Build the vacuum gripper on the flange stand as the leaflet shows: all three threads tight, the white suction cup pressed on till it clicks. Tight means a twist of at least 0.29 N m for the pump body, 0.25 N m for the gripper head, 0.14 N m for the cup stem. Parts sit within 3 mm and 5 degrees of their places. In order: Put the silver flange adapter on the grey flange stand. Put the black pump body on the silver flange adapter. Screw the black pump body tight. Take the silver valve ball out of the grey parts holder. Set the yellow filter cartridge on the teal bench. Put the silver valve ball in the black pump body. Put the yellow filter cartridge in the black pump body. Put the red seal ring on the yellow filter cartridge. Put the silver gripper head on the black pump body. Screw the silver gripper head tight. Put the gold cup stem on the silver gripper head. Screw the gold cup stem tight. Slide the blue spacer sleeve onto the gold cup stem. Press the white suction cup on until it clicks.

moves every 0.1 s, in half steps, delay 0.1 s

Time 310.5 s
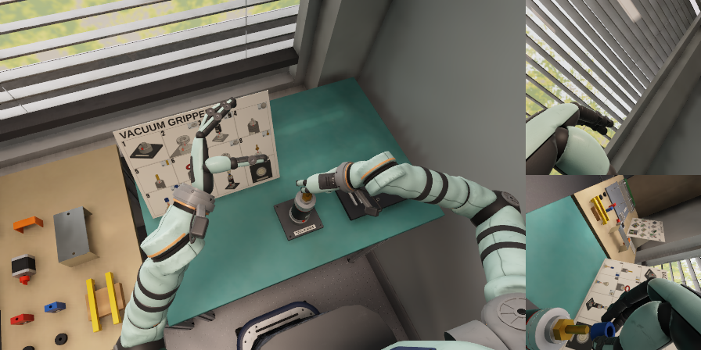C564 R538679327496592539400500491014t513525604i518552605m504551605e632657303 L498603316587488549550531419081t513510603i518411604m503411605e449676239

R502514498480500501500
R502520498486500501500
R502524498
R500524496t501505499
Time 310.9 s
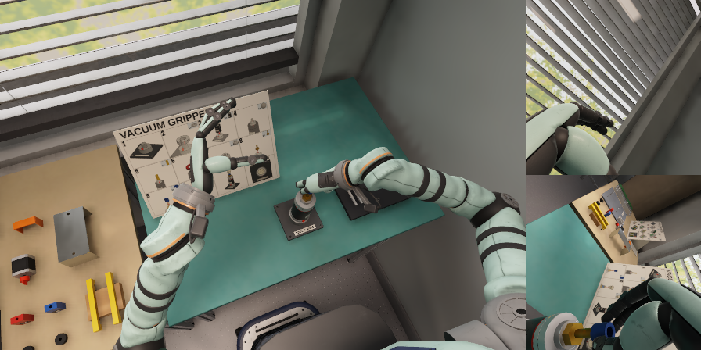C564 R538683327495595529400498491015t513524604i518551605m504551605e632658303 L498603316587488549550531419081t513510603i518411604m503411605e449676239

R500524498
R500524498t501506499
R500520498
R502510498
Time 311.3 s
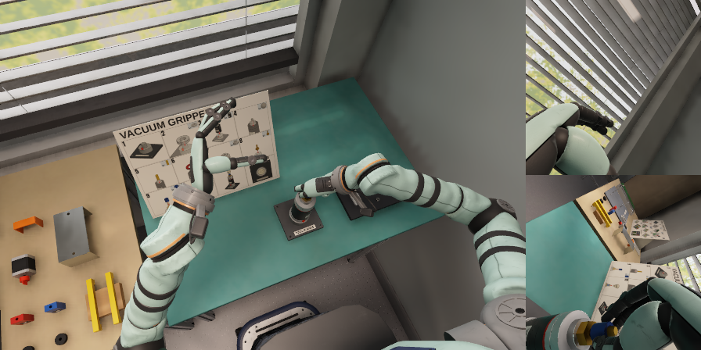C564 R538689327495595529400498491014t513525604i518552605m504551605e632662301 L498603316587488549550531419081t513510603i518411604m503411605e449676239

hold
Rt500504499
hold
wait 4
R502500498
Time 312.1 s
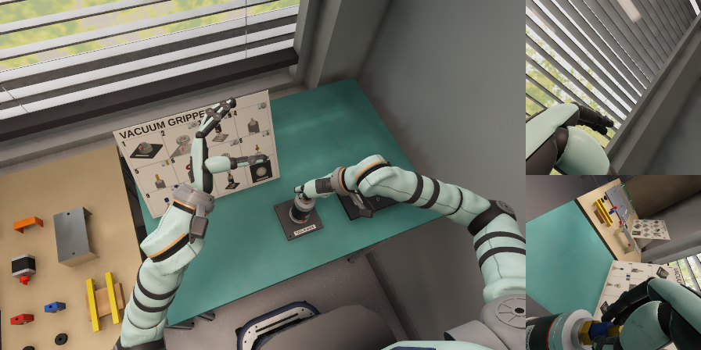C564 R539690327495595529400498491014t513525604i518552605m504551605e632662300 L498603316587488549550531419081t513510603i518411604m503411605e449676239

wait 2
Rt501503499i500498499
R502498498500502502500t500501500i500499500m500499500e498510494
Rt500499500i500501500m500501500
R500492498500502500500t500498500i500501500m500501500
R500470498t500498500i500502500m500502500
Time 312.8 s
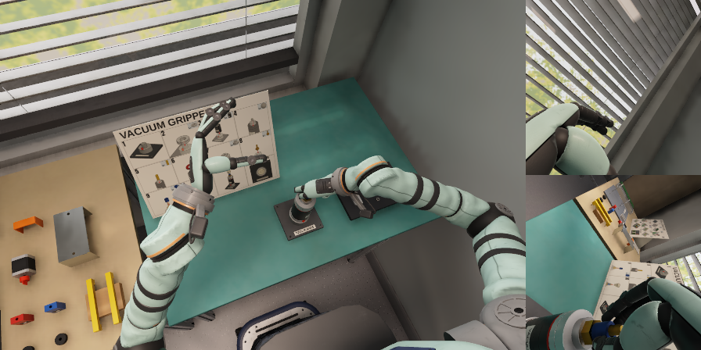C564 R539690327495595530400497492016t513524604i518553606m504552605e632664299 L498603316587488548550531419081t513510603i518411604m503411605e449676239

R506448496500498500500t500497500i500502500m500502500
R533442486500488498500t500495500i500506500m500506500
R563448477498478496500t500490500i500511500m500511500
R585462472498470496500t500492500m500510500
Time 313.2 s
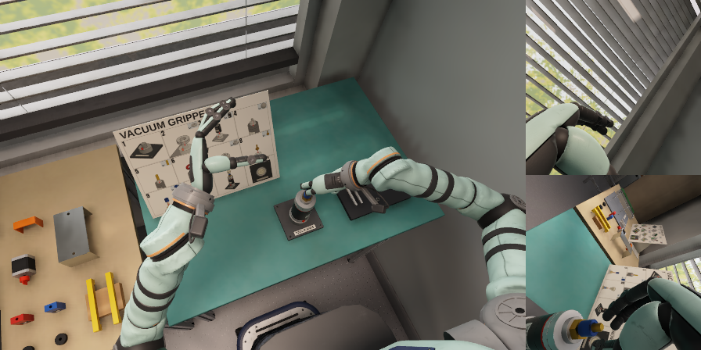C564 R544680325494595529401498486025t512520604i518557606m504557605e635657301 L498603316587488548550531419081t513510603i518411604m503411605e449676239

R599474469500466494500e580456460
R603478467500464492500e578456452
R599480467498464494500
R581484472498470494500
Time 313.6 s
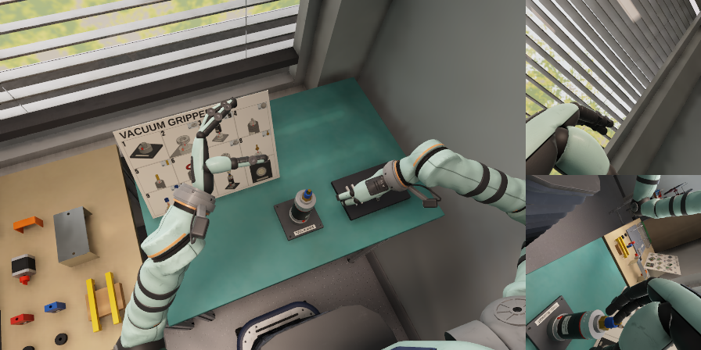C564 R565674318491596527408502462040t512513604i518565606m504565605e653646293 L499603316587488548549532419081t513510603i518411604m503411605e449676239

R559488479500478494500
R532494489500488496500
hold
R500498498
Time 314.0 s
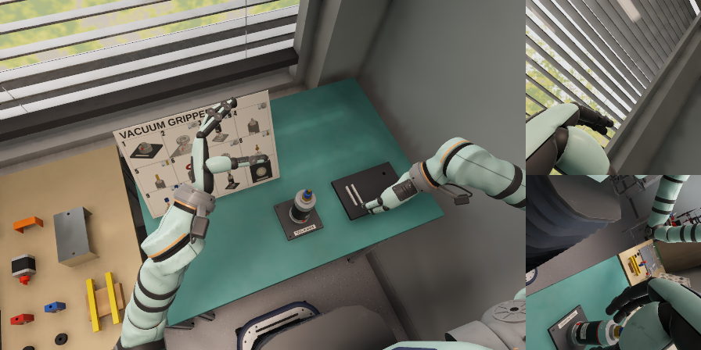C564 R576672315490596526414504449040t512513604i518565606m504565605e662639285 L499603316587488548550531419081t513510603i518411604m503411605e449676239

hold
B500500499
R500496496 B501503492
B503508480
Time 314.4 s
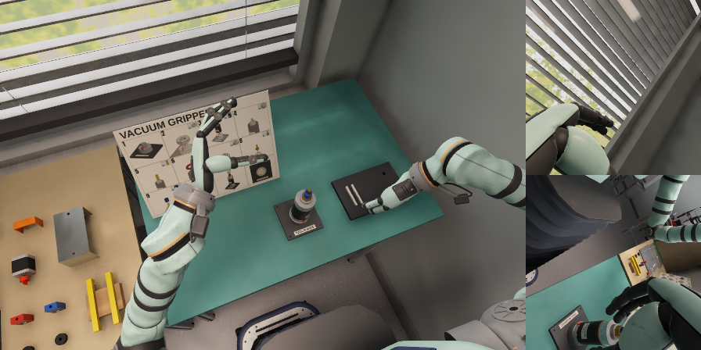C564 R576672315490596526414505450040t512513604i518565606m504565605e662639285 L499603317587488548549531419081t513510603i518411604m503411605e449676239

B506514466
B509519453
B510523442
B511525435
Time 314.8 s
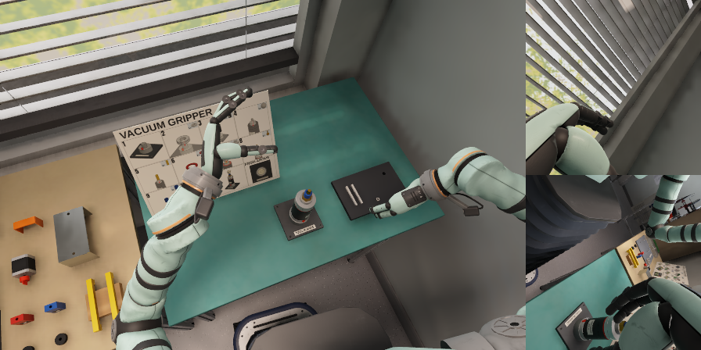C564 R580672311493596527408505461040t512513604i518565606m504565605e662639274 L504603322592488537539532414081t513510603i518411604m503411605e445676249

B513527431
B513528430
B512527432
B511524437
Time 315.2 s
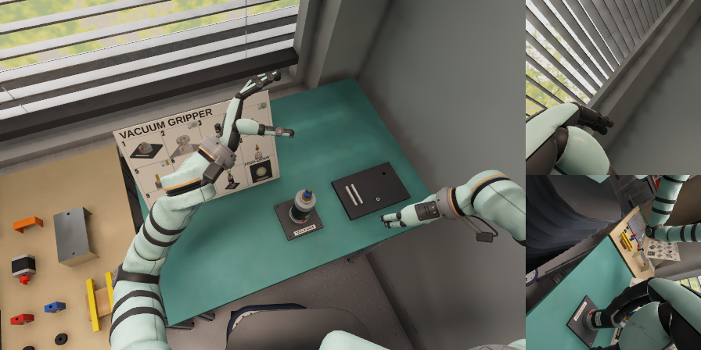C564 R586672304499596528402505481040t512513604i518565606m504565605e659639250 L514603331598488517520531407081t513510603i518411604m503411605e442676272

B510521445
B508517456
B505512469
B503507484
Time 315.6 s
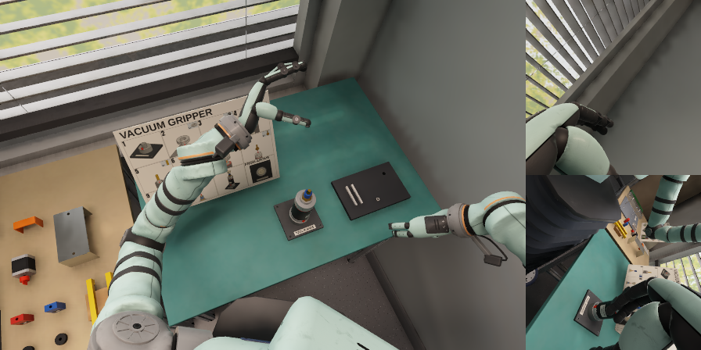C564 R590672298504596527400505496040t512513604i518565606m504565605e653639231 L522604336599488501505531405081t513510603i518411604m503411605e443676290

hold
hold
hold
hold
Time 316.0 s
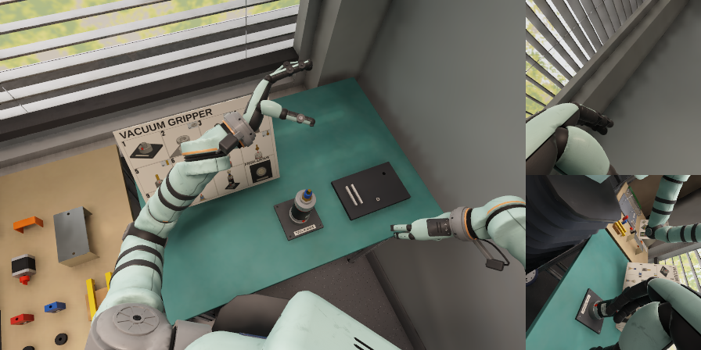C564 R591672297504596527400505498040t512513604i518565606m504565605e651638228 L524603336599488500503531405081t513510603i518411604m503411605e443676293

hold
hold
E507497
E530490
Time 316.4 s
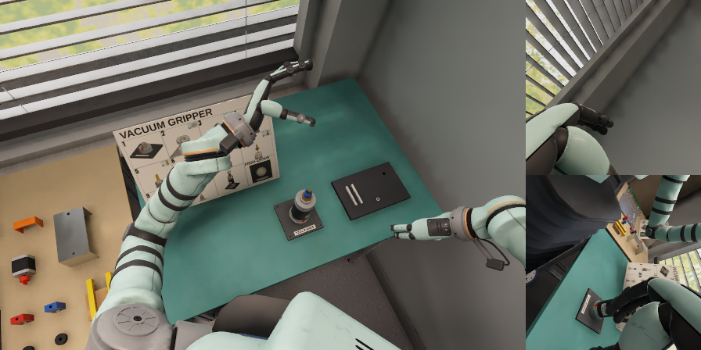C564 R591672297504596527400505498040t512513604i518565606m504565605e651639228 L524603336599488500504531405081t513510603i518411604m503411605e443676293

E563479
E596468
E619460
E629457
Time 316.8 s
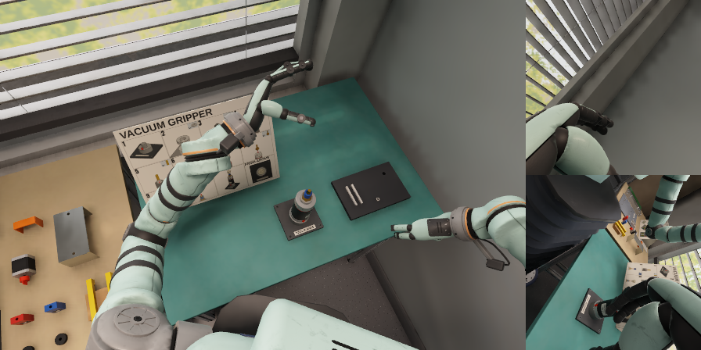C564 R591672297504596527400505498040t512513604i518565606m504565605e651639228 L524603336599488500504531405081t513510603i518411604m503411605e443676293

E623459
E602466
E568477
hold
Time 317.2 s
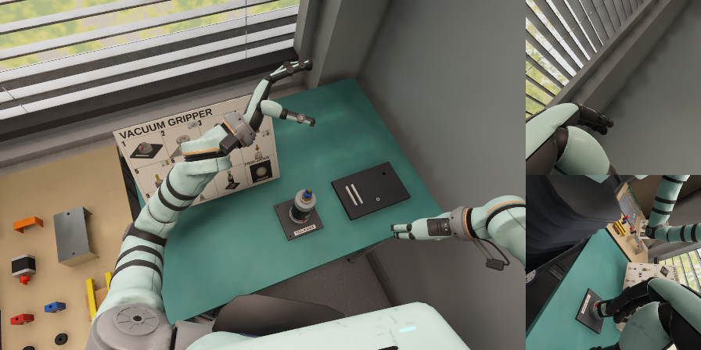C564 R591672297504596527400505498040t512513604i518565606m504565605e651639228 L524603336599488500504531405081t513510603i518411604m503411605e443676293

hold
hold
hold
hold
hold
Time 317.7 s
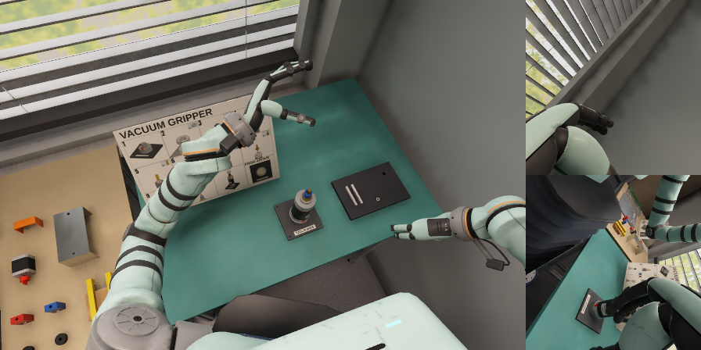C564 R591672297504596527400505498040t512513604i518565606m504565605e651639228 L524603336599488500504531405081t513510603i518411604m503411605e443676293

L494498498
L475506498503496510500t500494501i500506501m500506500
L452516498506490519500t500489501i500511501m500512500
L435522499511486525500t500488501i500512501m500512500
L425524498511486529500t500488500i500511500m500512500
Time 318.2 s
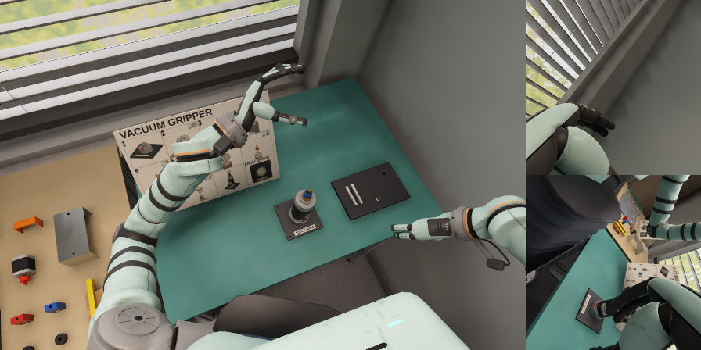C564 R591672297504596527400504498040t512513604i518565606m504565605e651639228 L519606336600495503505534406075t513505604i518418606m503417605e436674292

L420526498511486531500t500490501i500506501m500503500
L422528501511484531500t500499500i500499500m500501500
L422530501511484531500t500498500i500500499m500501500
L421530503511484531500t501483498i500511499m500507499
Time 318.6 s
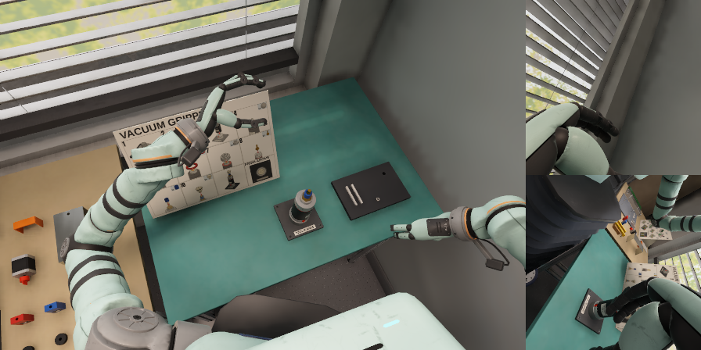C564 R590672297504596527400505498040t512513604i518565606m504565605e651639228 L502613337597518516507543410055t513493605i518427606m503425605e415667283

L416528503511484531500t500501500i500499500m500502500
L413528502511486531500t500498500i500502500m500502500
L410530503511486531500t499508500i500497500m500499501
L405530506509484530500e453458422
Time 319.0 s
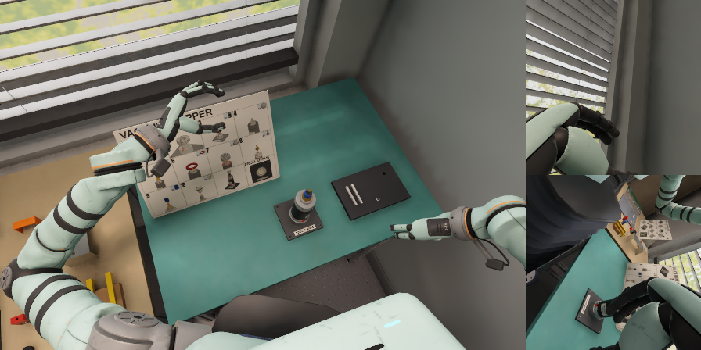C564 R590672297504596527400505498040t512513604i518565606m504565605e651639228 L483621339588538529506553415047t513489605i518429606m503429605e397658268

L404530507507484530500e462458426
L404530507507486530500e469456430
L404528509505488529500e476460439
L403528511501488528500e482466447
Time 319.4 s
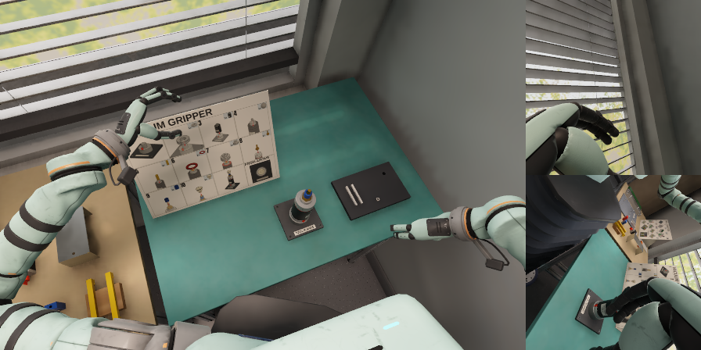C564 R590672297504596527400505498040t512513604i518565606m504565605e651639228 L461629341573554541502559419052t512493605i518429606m503428606e388648251

L401526513501488528500e490480456
L401524513500490525500e496492469
L400524514498490525500e498498476
L400524514496492524500e499500489
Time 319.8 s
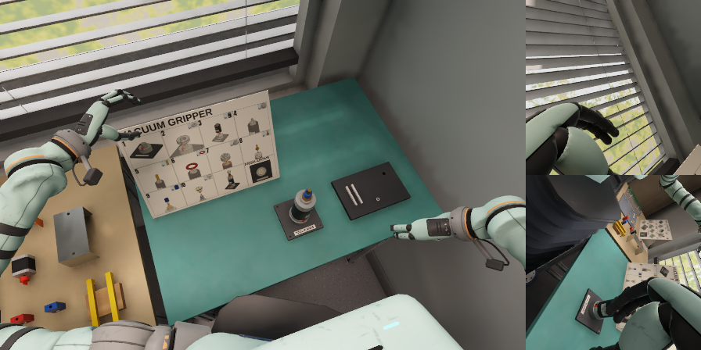C564 R590672297504596527400505498040t512513604i518565606m504565605e651639228 L439635345557567547495560420052t512493605i518429606m503428606e385643242

L400520514492492523500e499500496
L399518516490492522500e500498506
L401516519490494522500e498488512
L401518519488494521500
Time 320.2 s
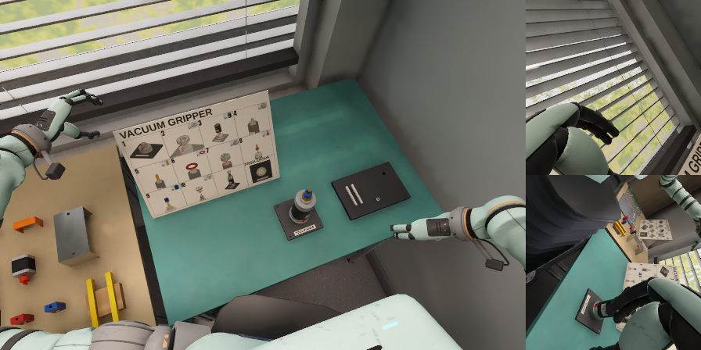C564 R590672297504596527400505498040t512513604i518565606m504565605e651639228 L416641349542578547490555417052t512493605i518429606m503428606e385643241

L401516519485494520500
L401514519483496518500
L402514521483496518500
L406512521483496518500
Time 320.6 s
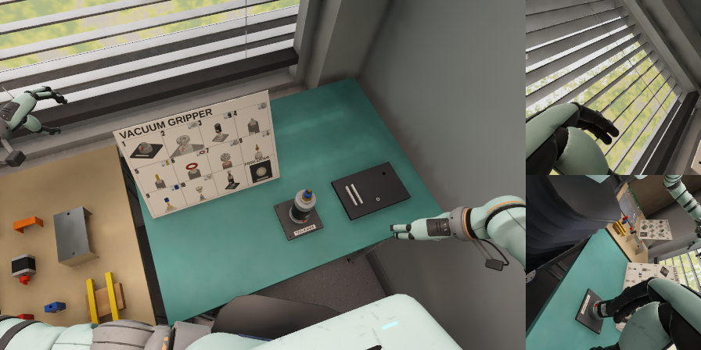C564 R590672297504596527400505498040t512513604i518565606m504565605e651639228 L393645353528588539484544412052t512493605i518429606m503428606e385638247

L425508516487496514500
L448504510490496511500
L473500504
hold
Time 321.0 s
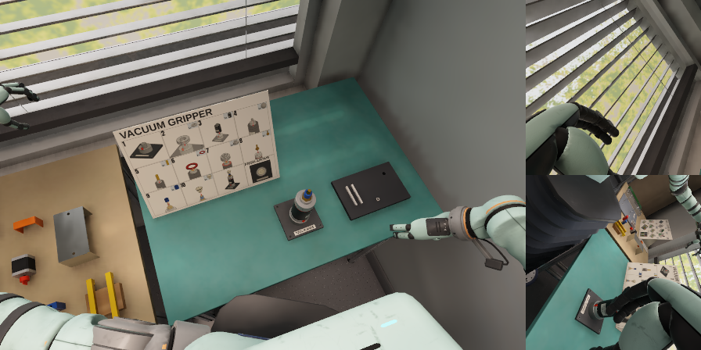C564 R590672297504596527400505498040t512513604i518565606m504565605e651639228 L376648357519594530482533408052t512493605i518429606m503428606e386633257

L501496496499498502500
hold
hold
R501504498 L503502499
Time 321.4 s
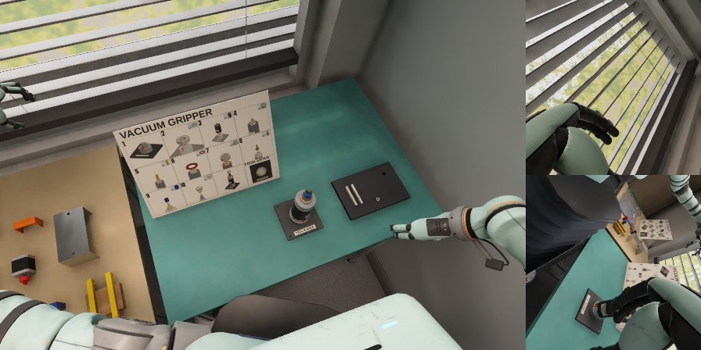C564 R590672297504596527400505498040t512513604i518565606m504565605e651639228 L375648357517594529482532407052t512493605i518429606m503428606e386632258

R501514498e502502501 L502514501e501522504
R501524498e504508501 L501524498e502540507
R503534499e504520501 L501532498e501548504
R503540499e504528501 L503538499e501550504
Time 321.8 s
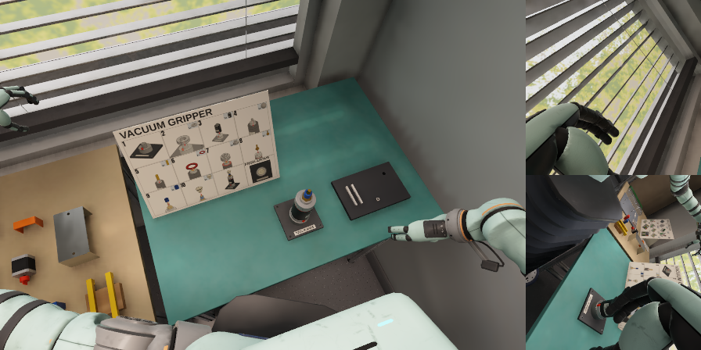C564 R590676297504596527400505498040t512513604i518565606m504565605e652640228 L375652358517594529482532407052t512493605i518429606m503428606e386637258

R501548498e504536501 L503548499e501556503
R501546498e503534503 L501546498500500500500e501552503
R501542498e503532503 L501540498e501548504
R503536497500500500500e503530503 L503534499e501544504
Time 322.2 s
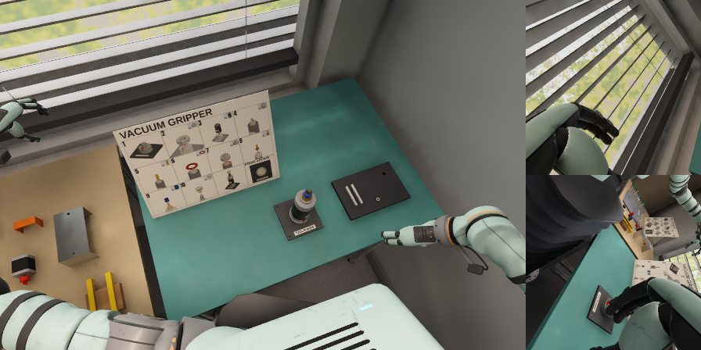C564 R590687297504596527400505498040t512513604i518565606m504565605e652647229 L375663358517594529482532407052t512493605i518429606m503428606e387649259

R503538497e503532503 L503536497e501546503
R501538498e503530503 L501538496e501544503
R501530498e503524503 L501530498e501538504
R501530496e503524503 L501528498e501536504
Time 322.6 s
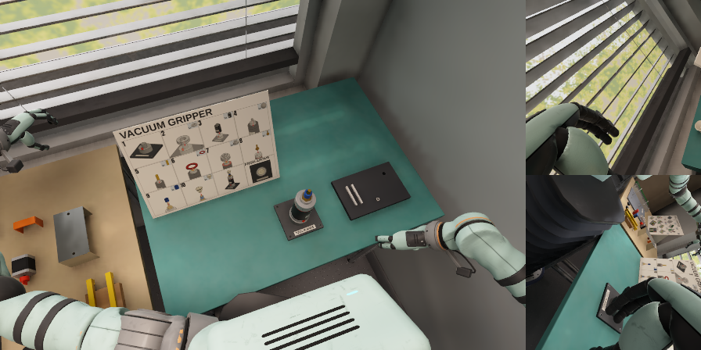C564 R590696297504596527400505498040t512513604i518565606m504565605e653654229 L375673358517594529482532407052t512493605i518429606m503428606e387659259

R501532496e503528503 L501530498e499538504
R503536499e503528503 L501534496e499542504
R501540498e502530505 L503538497e501546504
R501534498e502526505 L503534499e501542504
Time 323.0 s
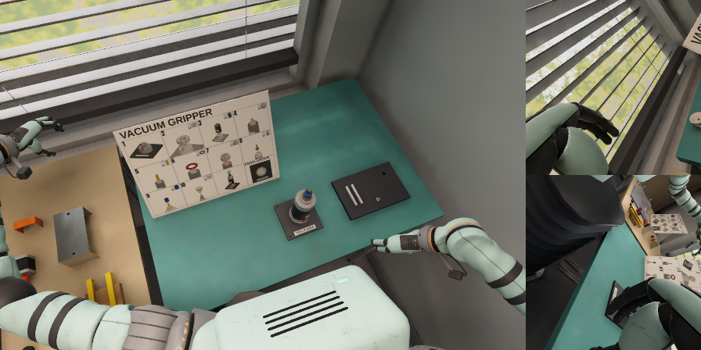C564 R590704297504596527400505498040t512513604i518565606m504565605e654660229 L375681358517594529482532407052t512493605i518429606m503428606e387668260

R503534499e503524503 L501534498e501540504
R501532496e503524503 L501530496e501540504
R501530496e503522503 L501528496500500500500e501540504
R501534498e502524505 L501532498e500542506
